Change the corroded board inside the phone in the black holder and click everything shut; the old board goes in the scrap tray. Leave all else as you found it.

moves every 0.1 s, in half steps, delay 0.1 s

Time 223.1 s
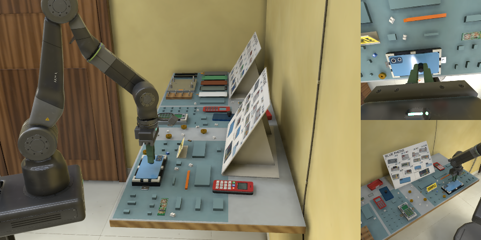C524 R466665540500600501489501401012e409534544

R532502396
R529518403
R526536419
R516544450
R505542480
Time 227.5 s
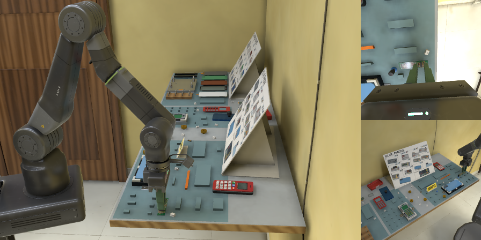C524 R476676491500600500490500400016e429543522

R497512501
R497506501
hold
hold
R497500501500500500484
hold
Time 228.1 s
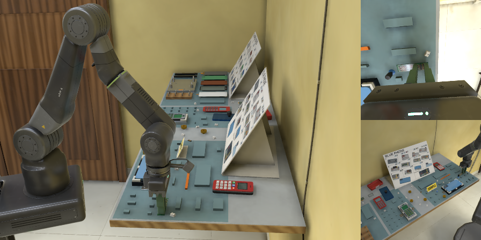C524 R476679491500600500490500400016e432545521

hold
hold
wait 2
R500488500
R499474502
R498458504500498500500
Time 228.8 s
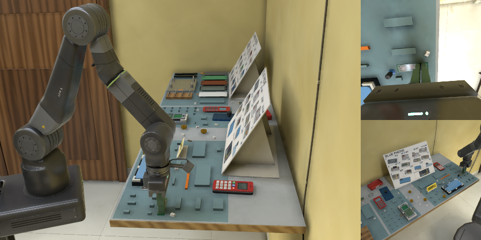C524 R476678491500600500490500400003e431545521

R500446509500496500500
R507440532500496500500
R514442561500496500500
R519464583500496500500
R523488594500496500500
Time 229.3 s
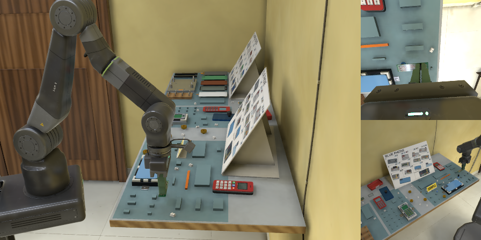C524 R478665498500600500493500400003e421539527

R525500599500496500500
R525500599501496498500
R525498599503496499500
R525498599503496499500
R525500599501496498500
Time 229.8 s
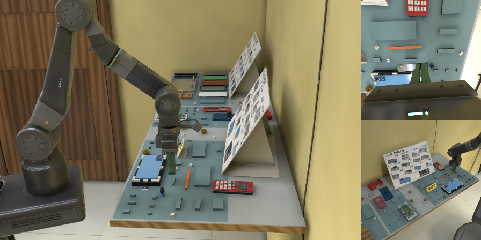C524 R485663525500600499497499400003e421538538

R523500599500496500500
R523500599502494501500
R523500599
R525498599503496499500
R525498599501496498500
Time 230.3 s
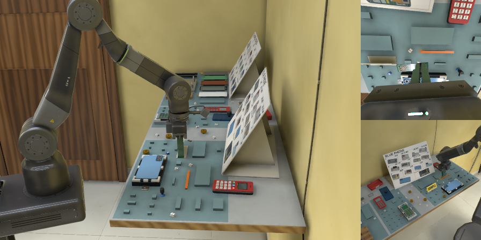C524 R491663552500600499501499400003e424541550

R522500596500496500500
R521500589500496500500
R518498567503496499500
R510498544503496499500
R503498521
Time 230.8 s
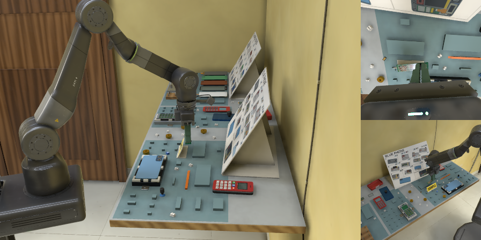C524 R497663576500600499505499400003e428545561

hold
hold
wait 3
R499498497
hold
hold
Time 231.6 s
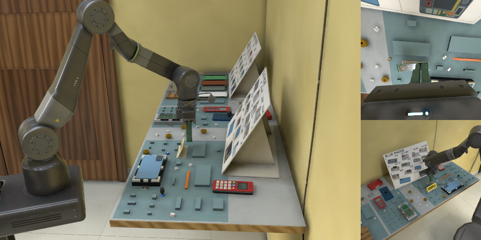C524 R498663579500600500506500400003e428545562

hold
B501502500
B505508500
B510517500
B515527500
B520535500
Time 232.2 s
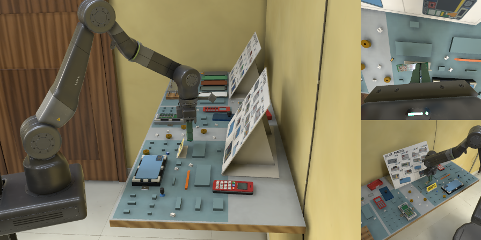C524 R499663582500600500506500400003e429545566

B524542500
B528548500
B531553500
B532556500
B533558500
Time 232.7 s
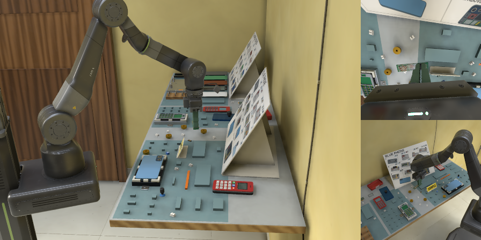C524 R505663609500600500506500400003e436545593

B533558500
B533557500
B531554501
B529550501
B526545500
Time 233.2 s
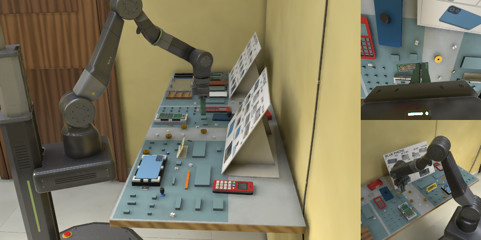C524 R514663644500600500506500400003e444545627

B522538500
B517530500
B512521500
B507512500
hold
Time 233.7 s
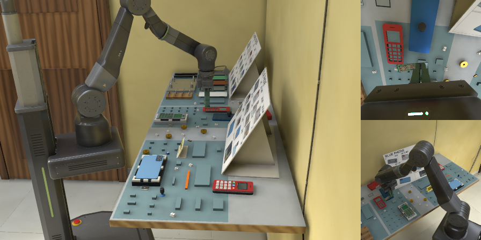C524 R519663666500600500506500400003e450545648

hold
hold
hold
R516500499
R537498495
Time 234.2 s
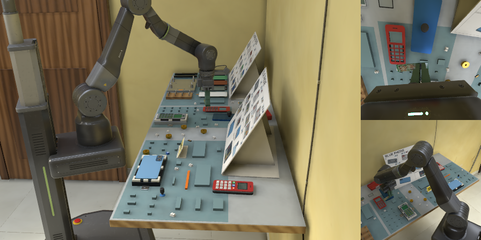C524 R519663666500600500506500400003e450545650

R567498493
R589498492
R601500491
R603500490
R603498490
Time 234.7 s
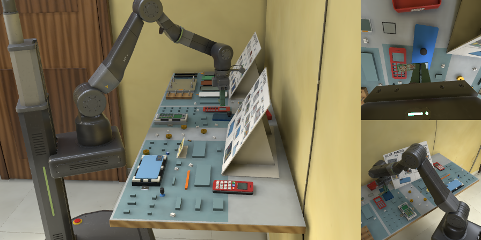C524 R539663665499600500506500400003e463554651

R603498490
R603498492
R603502492
R598514492
R585526493
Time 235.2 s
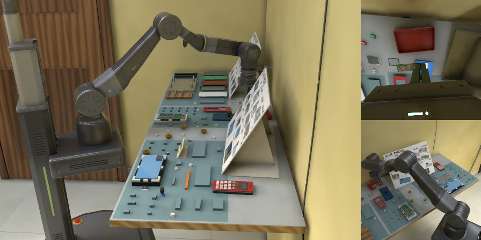C524 R568663663499600500506500400003e481573651

R553534495
R523534497
R505520498
hold
hold
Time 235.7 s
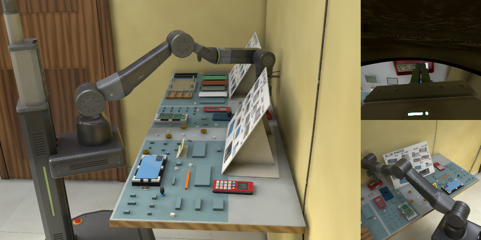C524 R581671662500600500506500400003e491590652

hold
R496520498
R495540498500498500500
R495536498
R496514498
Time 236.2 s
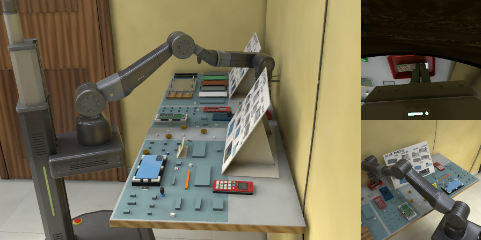C524 R580677662500600500507500400003e492591652

hold
R498498499
hold
hold
R500498500500500500515
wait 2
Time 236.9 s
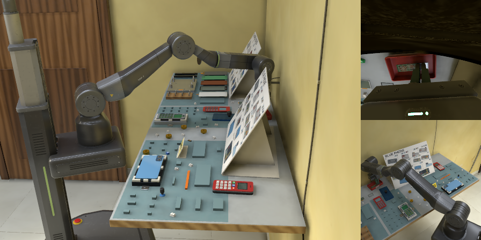C524 R580678662500600500507500400003e492591652

hold
hold
hold
R498494499
R496484498
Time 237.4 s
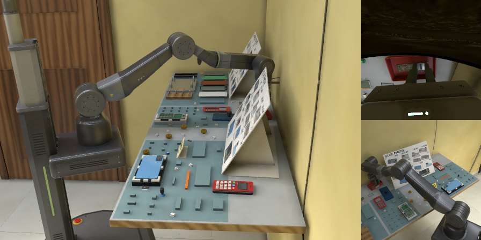C524 R580678662500600500507500400018e492592652

R496466500
R496448500
R481436502
R459428508
R435430512
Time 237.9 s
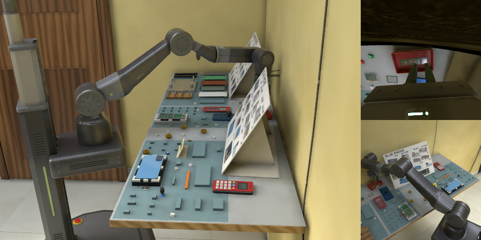C524 R579668662500600500507500400018e489586651

R418444515
R412456519
R413462517
R425468514
R448478509
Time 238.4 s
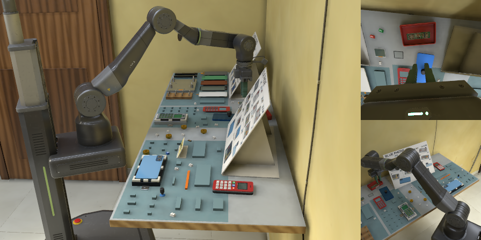C524 R558654666500600500507500400018e472563651

R471488506
R488494501
hold
R498498499
hold
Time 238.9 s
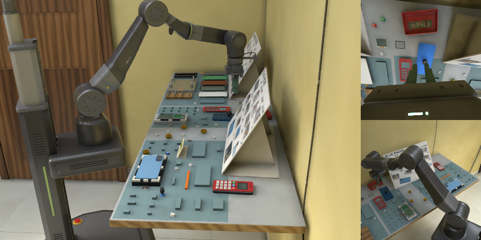C524 R551651667500600500507500400018e466557651

hold
hold
hold
hold
hold
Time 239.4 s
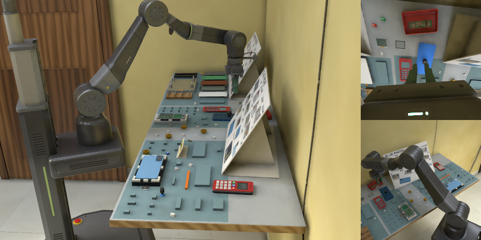C524 R550651667500600500507500400018e466557651

hold
hold
hold
hold
hold
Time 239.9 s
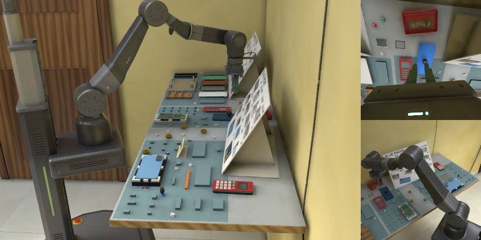C524 R550651667500600500507500400018e466557651

done
